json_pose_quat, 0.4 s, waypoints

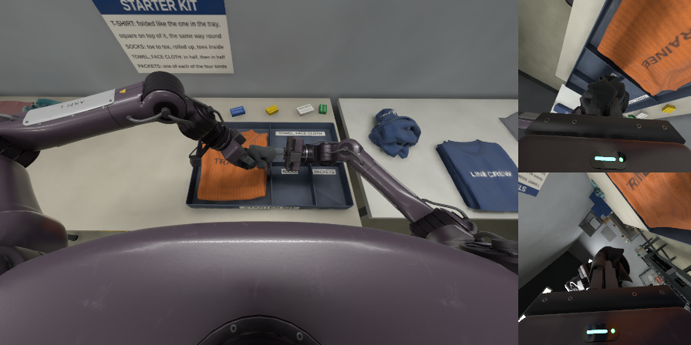R 442 -21 219, 1 100 4, -64 3 -77, 3. L 404 34 241, 5 -50 -86, 85 47 -22, 10. Base. Head 0 63. Camera 119 0 713, 45 0 -89, 0 -100 0
{"right": {"position": [0.442, -0.021, 0.219], "rotation": [0.677, -0.652, 0.239, 0.243], "gripper": 0.003}, "left": {"position": [0.404, 0.034, 0.241], "rotation": [0.148, 0.467, 0.845, -0.214], "gripper": 0.010}, "base": [0.000, 0.000, 0.000], "head": [-0.001, 1.100]}

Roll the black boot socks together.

{"right": {"position": [0.440, -0.020, 0.221], "rotation": [0.639, -0.611, 0.334, 0.327], "gripper": 0.002}, "left": {"position": [0.405, 0.034, 0.241], "gripper": 0.008}, "head": [0.001, 1.099]}
